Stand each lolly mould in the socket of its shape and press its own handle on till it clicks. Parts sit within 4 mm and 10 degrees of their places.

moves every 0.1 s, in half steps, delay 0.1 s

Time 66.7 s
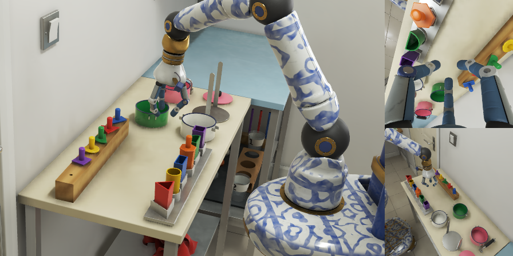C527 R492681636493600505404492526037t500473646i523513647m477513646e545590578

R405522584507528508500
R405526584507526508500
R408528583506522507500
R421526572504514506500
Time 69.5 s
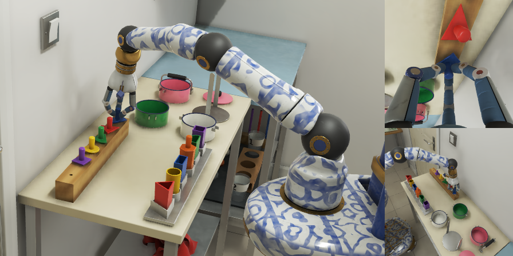C527 R462701664488598513413483547011t500485646i511507645m489506645e525624599

hold
hold
R500468500t500509496i489493494
R503434497i489493493m511494494
R515410481500496500500
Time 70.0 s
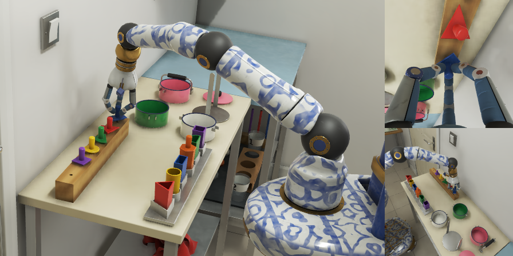C527 R462694664488598513413483547011t500485646i511507645m489506645e526621598

R532410459500492500500t500510496i488492493e523422453
R553428432498484499500t500511495i488492493m512493493
R569450410499476497500t500512494i486491492m514493492
R578470399499470497500
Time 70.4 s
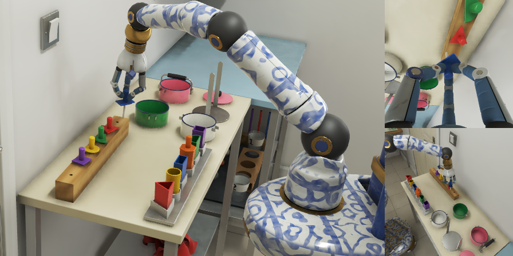C527 R471680651487598512409483537011t500485646i511507645m489506645e534601585

R580478396499466497500
R581484394499464497500i486491491
R583486395501462498500
R582490396501462498500
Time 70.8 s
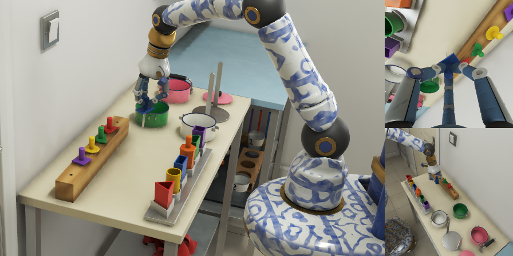C527 R488676629484598509402483512011t500485646i511507645m489506645e553583573

R580492396499462497500
R580496396499466497500
R579500397499472497500
R569508410499480497500
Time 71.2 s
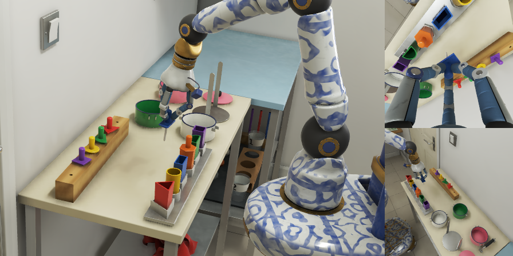C527 R505675607482598506402483489011t500485646i511506645m489506645e576574567

R554514430499486497500
R529510460
R510504487
hold
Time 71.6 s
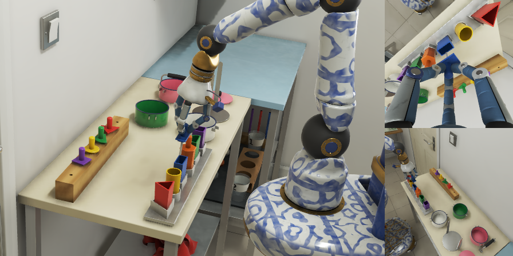C527 R512677598482598505403484482011t500485646i511506645m489506645e586573566

R500500500
R500502500
R498518499498502495500
R496536500496502489500
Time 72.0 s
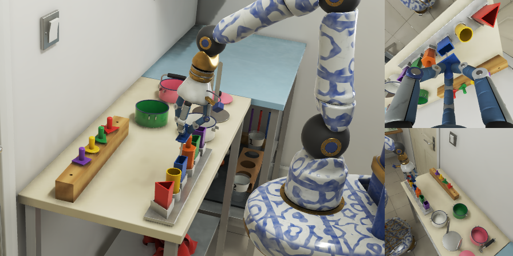C527 R512678598484599504403485483011t500485646i511506645m489506645e583573566

R496548500495502491500i487490491m513492492
R499550502
R502544501500500500500
R500536500
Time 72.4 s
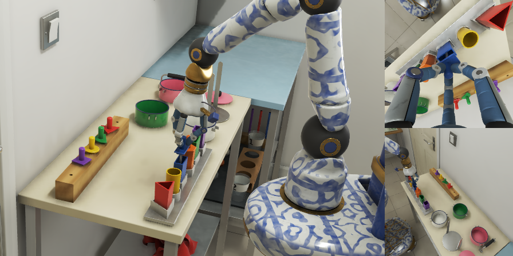C527 R511688598488599502402489484011t500485646i511506645m489506645e574575566

R500530500
R500524500
R500520500
R500518500
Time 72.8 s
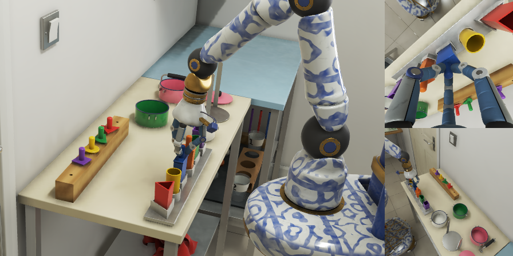C527 R511694598488599502402489484010t500485646i511506645m489506644e570576566

R500518500
R500520500
R500520500i486492492
R500518500
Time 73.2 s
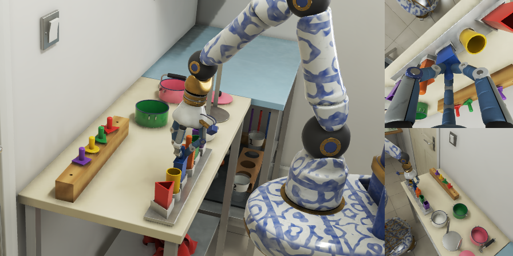C527 R511694598488599502402488484010t500486645i511507644m490506644e569576566

R500510500
R500502500
R500494500
R500486500
R500480500
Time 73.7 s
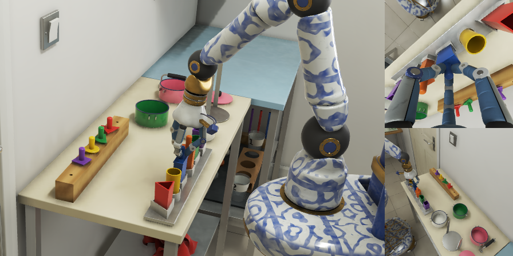C527 R511694598488599502402489484011t500485645i511507644m489506644e570576566

R500480500
hold
hold
hold
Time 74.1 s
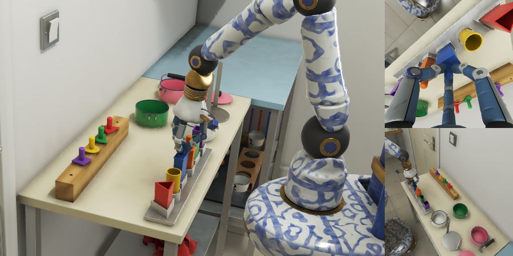C527 R511691598488599502402489484011t500485645i511507645m489506644e572575566

hold
hold
R498498499
hold
R498500499m514493492
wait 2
R500514500t500509496i489493494m511494494
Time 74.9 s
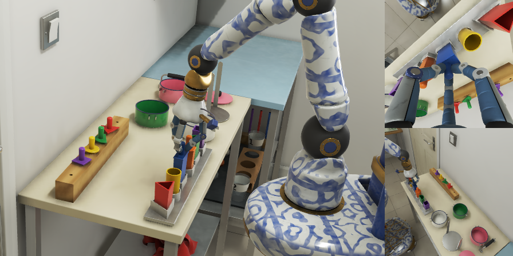C527 R511691597488599502402489484011t500485645i511507645m489506644e572575566

R500526500t500503499i496498498m504498498
R500520500t500499500i501500500m499500500
Rt500499500i501501500m499501500
R502500501t500498500i501501500m498501500
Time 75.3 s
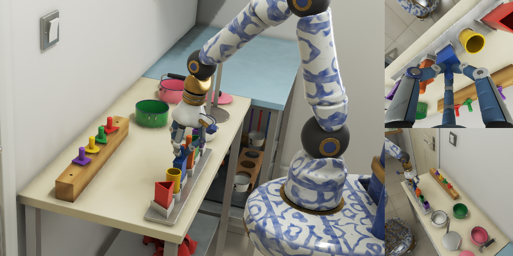C527 R511694597488599502402489484013t500484646i512508645m488507645e569576566

Rt500498500i502501500m498501500
R500496500t500494500i506503500m494503500
R500492500t500492501i508504501m492505501
R500474500i508504501m492504501
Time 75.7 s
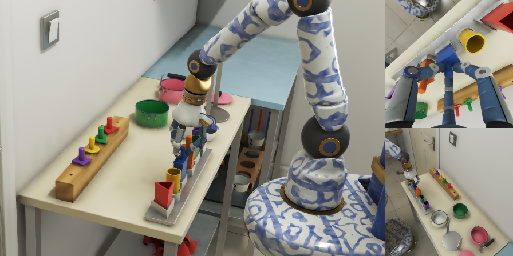C527 R511693597488599502402489484025t500478646i517510645m483510645e570576566

R494452504t500496500m494503501
R473430516500504500500t500498500m497502501
R445426530499510502500
R418448546499514502500
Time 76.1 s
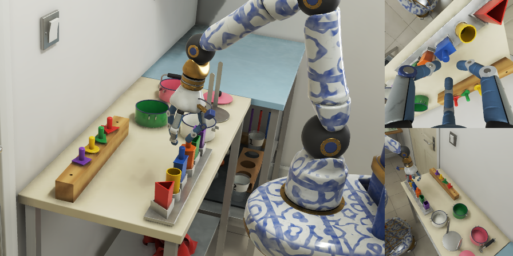C527 R506680601487599502402488487035t500474646i522513646m478513646e573575566

R399476558501516503500
R391500563501518503500
R391514561500520504500e395550514
R394524560499520506500e397560519
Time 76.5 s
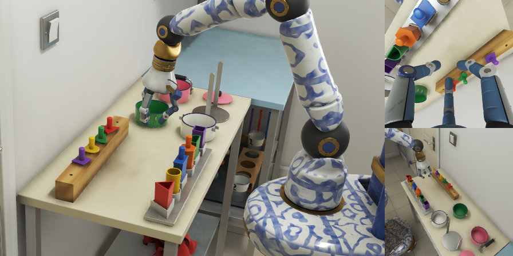C527 R484678613487599504401487500035t500474646i522513646m478513646e553583569

R394530560499518506500
R395536562499516506500
R399540560499514506500
R414538549502510505500
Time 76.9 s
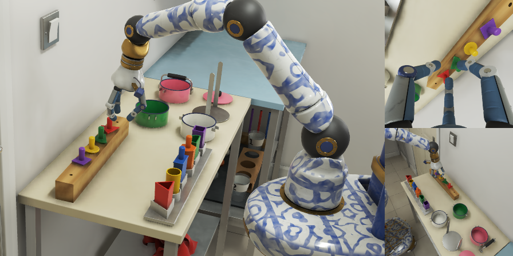C527 R463685625485599504402485512035t500474646i522513646m478513646e534599576

R433534538502508505500
R462520520501504503500
R487508509
hold
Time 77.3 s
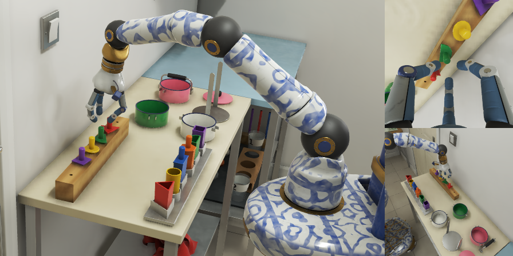C527 R453689631485599505402484515036t500474646i522513646m478513646e527608581

hold
R500518500t500502500i499499500m502499500
R501534498t500504500i497498500m504497500
R500542500t500504500
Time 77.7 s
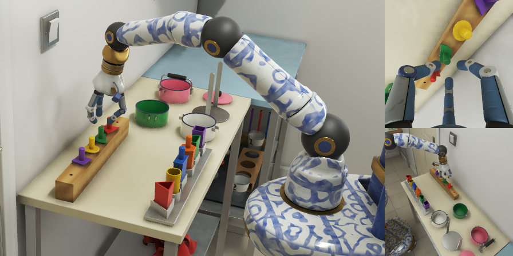C527 R453693631484599506403483515033t500476646i521512646m479512647e527609581

R500540500t500504500i497498500m504498500
R500534500t500501500i499500500m502499499
R500526500t500505498i493496497m507496497
R500514500t500499500i500500501m500499500
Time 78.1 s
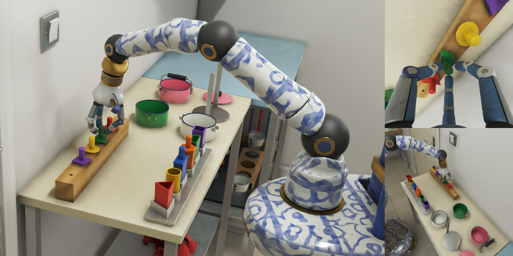C527 R453700631484599506403483515024t500480646i518511646m483510646e525611582

Rt500504499i495497498m506497498
Rt500508497i490494495m510494495
Rt500500501i499500500m500500501
Rt500497502i504502503
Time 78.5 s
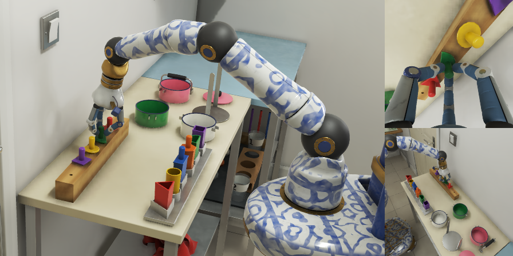C527 R453701630484599506403483515013t500484645i513508644m489506644e525612582

R500500500499498502500t500501500i499500500m500500501
R500502500t500509496i490494495m510495495
Rt500514494i483490491m516491491
Rt500498501i503501501m498501501
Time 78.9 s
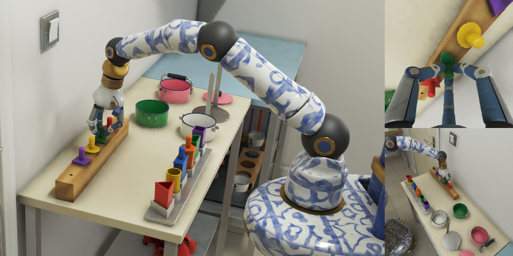C527 R453701630483598505403483514011t500485645i512507644m489506644e525611582

Rt500502499i497498499m503498499
Rt500508497i491494495m509495495
Rt500512495i486492492m514492492
Rt500511495
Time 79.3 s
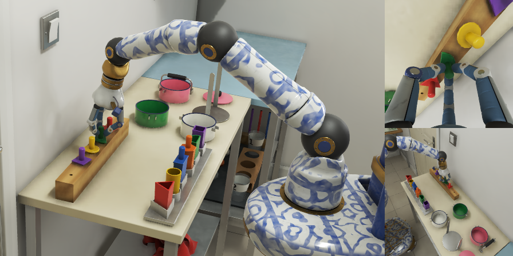C527 R453701630483598505403483514011t500486645i512508644m490506644e525611582

Rt500511495i486492492
Rt500508496i489493494m510494494
R500494500t500506497i492494496m508495496
R500470500
R504440500
R527422499500504500500t500507497i491494495
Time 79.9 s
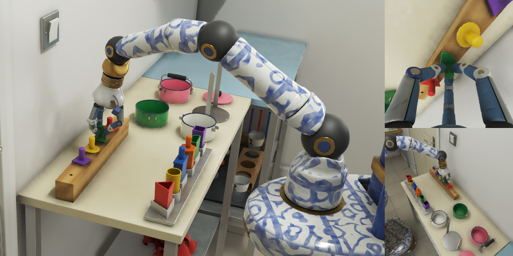C527 R453697630483598505403482514011t500485645i512507645m490506645e527609581

R555418501500506500500
R585436501500514500500i490494495m509495495
R609456501501520498500t500510495i489493494m510494494
R623470500499526497500t500511495i487492493m512493493e573430465
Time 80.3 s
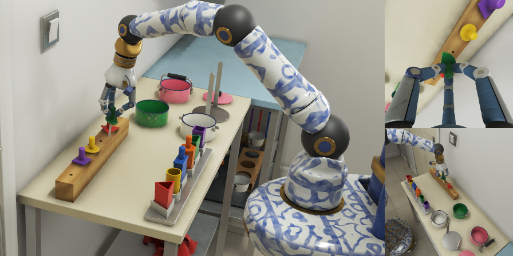C527 R467683631483598507404482521011t500485645i512507645m490505645e539594577

R625474499499530497500t500512494i487492492m513493492
R625480499499530497500
R625482499499530497500
R627484500499528497500
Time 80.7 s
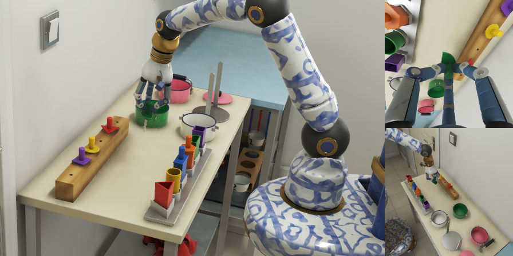C527 R492678630484598510410482540011t500485645i512507645m490505645e556581571

R624488501499526497500
R607498500499518497500
R581506499499510497500
R546508501
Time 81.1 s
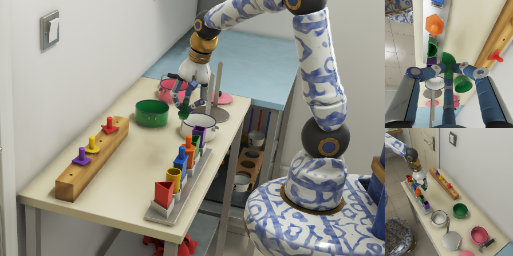C527 R516676630486598512418482554011t500485645i512507645m490505645e573575569

R517504501
R502502501501502498500
hold
hold
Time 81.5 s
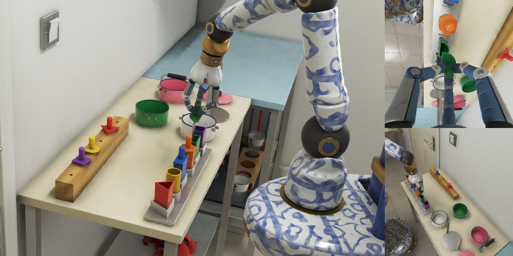C527 R520677631487598512418482555011t500485645i512507645m490505645e574575569

R500518500494500493500
R501536503489500486500
R499548502
R501550503497500497500
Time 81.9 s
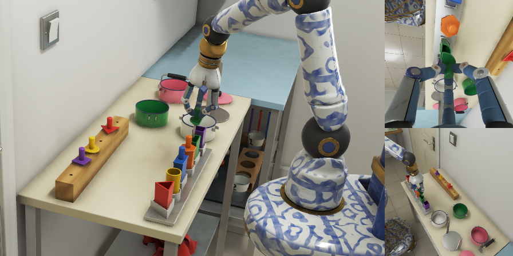C527 R520682631493599507418490556011t500485645i512507645m490505645e565578571

R503544499
R500536500
R500530500
R500524500
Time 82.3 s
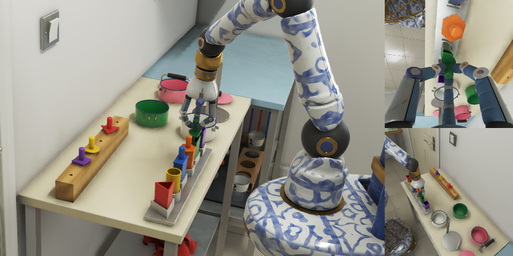C527 R520691631493600507418491556011t500485645i512507645m490505645e560580573

R500520500
R500518500
R500516500
R500518500i487491492m511493493
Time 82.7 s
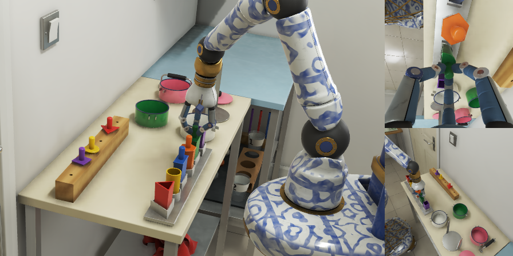C527 R520694631493600507418490556010t500486645i512507644m491505644e559581574

R500518500t500510495i487492493m512493493
hold
R500510500
R500502500
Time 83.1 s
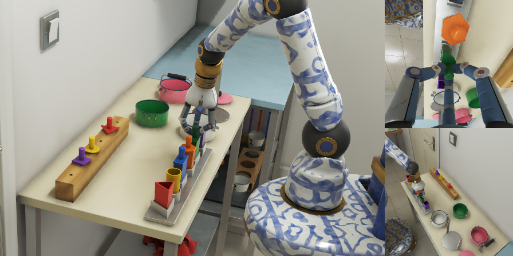C527 R520694631493599507418490556010t500486644i512507644m491506644e559581574

R500492500
R500484500
R500480500
R500480500
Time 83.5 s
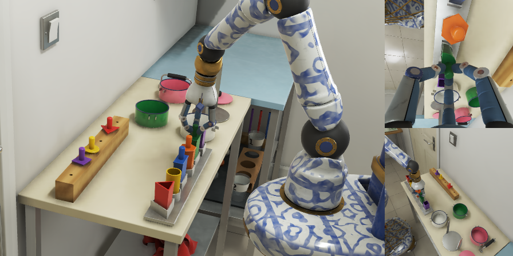C527 R520692631493600507418490556010t500485645i512507644m490505644e561580573

hold
hold
hold
R500514500t500506498i493496497m507496497
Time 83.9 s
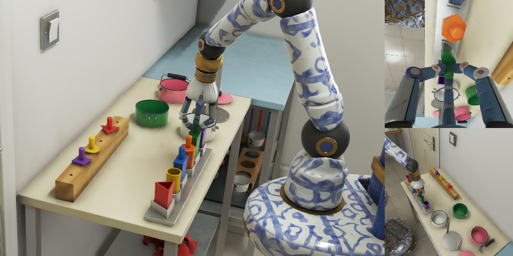C527 R520690631493600507418490556010t500485645i512507644m490505644e561579573

R500526500t500500499i499500500m501500500
R500520500t500499500i501500500m499500500
Rt500498500i501501500m499501500
R502498501t500498500i502501500m498501500
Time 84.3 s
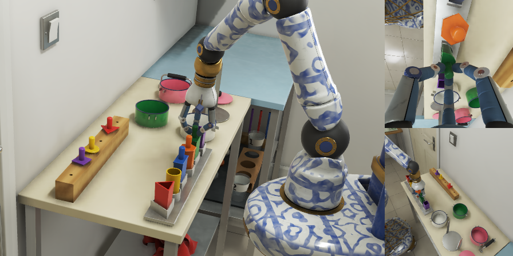C527 R520694631493600507418490556014t500483645i513508645m489506645e559580574

Rt500497500i502501500m498502500
R500496500t500492500i507504500m491505500
R500492500t500493501i507504501m491506501
R498474499i506503501m492505501
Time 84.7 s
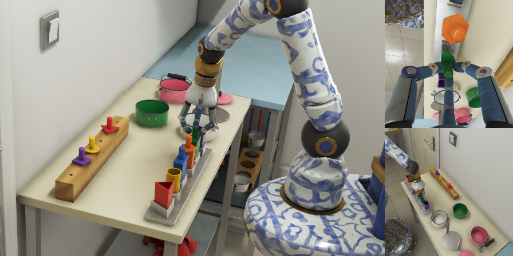C527 R520693631493600507418491556027t500476646i519511645m483510645e560580573

R491456496t500498501i504502501m495503501
R460444482500498500500
R425446466m498501501
R400464455501496498500t500499500e464512473
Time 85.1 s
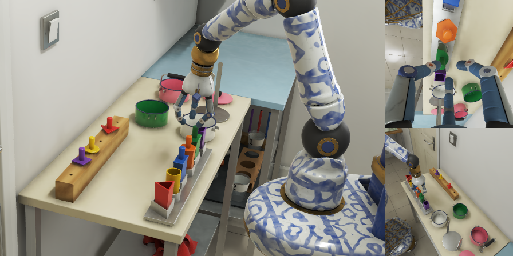C527 R513683627493600507417490555035t500474647i522513646m478513646e562579570

R391482451501494498500e446522474
R387496449501492498500
R387502449502492501500
R387508449502492501500
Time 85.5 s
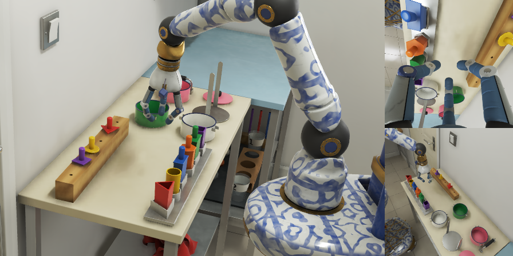C527 R489680617494600508414491551036t500474646i522513646m477513647e550584565

R387512449502492501500
R389516450500494500500
R389520450500494500500
R388524452501494503500
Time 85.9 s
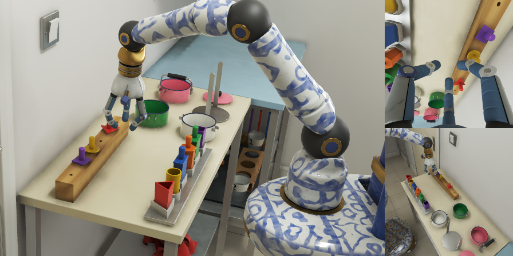C527 R466683606495600508412492547036t500474646i522513646m477513647e535596562

R392528453501494503500
R412530461
R434530472499496502500
R463520485
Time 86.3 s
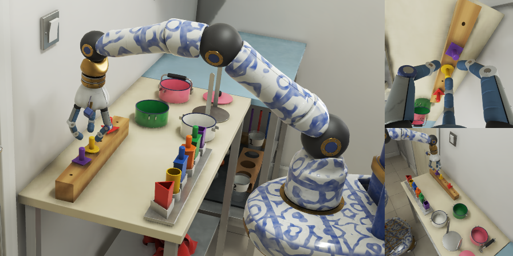C527 R447689598495599509411492544036t500474646i522513646m477513647e524610562

hold
hold
hold
hold
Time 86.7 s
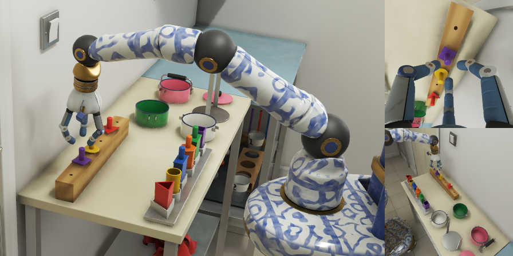C527 R445690597494599508410491544036t500474646i522513646m477513647e523611563

hold
hold
R499498502
hold
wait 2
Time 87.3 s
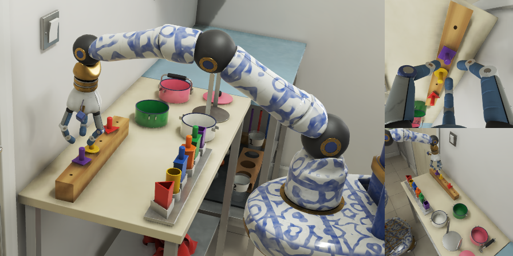C527 R445690598494599508411491544036t500474646i522513646m477513647e523611563

R503516499t500505500i497498500m504497500
R503530499500502500500
R502540501t500505500i497498500m504497500
R502540501t500501500m501500500
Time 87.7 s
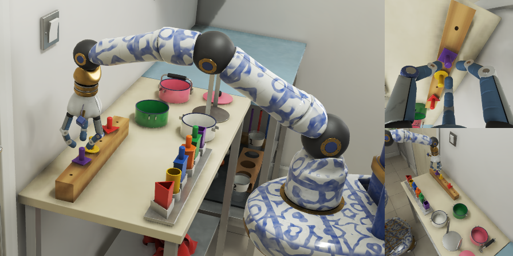C527 R445695597494599508411491544028t500478646i520511646m481511647e522612562

R502536501t500504499i495497499m505497498e493514492
R500526500t500501500i499499500m502499500
R500514500t500503499i497499499m504498499
Rt500507497i492495496m509495496
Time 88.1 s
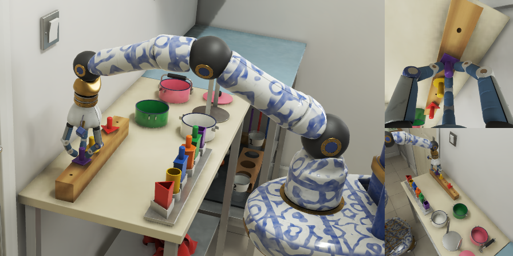C527 R446701598494599508411491544023t500481646i517510646m484509646e520615562

Rt500500501i500500501m499501501
hold
Rt500496502i504502503
Rt500500501i501501501m499500501
